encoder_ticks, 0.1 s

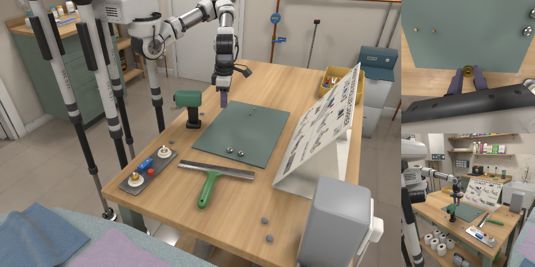R joints -67 106 89 135 78 80 95, 578 -7 103, 0 1 -100, 31 -95 -1, 25. Torso joints 662. Base. Camera 965 -861 628, -41 70 -58, 88 48 -3
1284,3257,3057,3585,2933,2958,3126,25,662,0,0,2048

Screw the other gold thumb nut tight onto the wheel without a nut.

1336,3282,3069,3576,2921,2927,2844,0,662,0,0,2048
